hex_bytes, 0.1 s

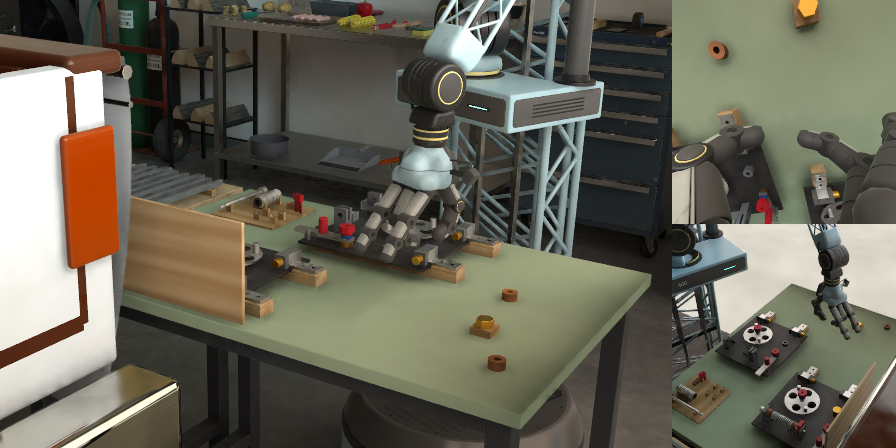R 168 566 1613, 0 100 0, -74 0 -67, 40, tips 0 -37 161, 30 123 158, 0 27 160, -30 125 157. Base. Camera 674, 1 32 95, 100 -2 0

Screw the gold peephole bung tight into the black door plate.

8858128108067F682FC22800800800800800800800800800800800800800800800
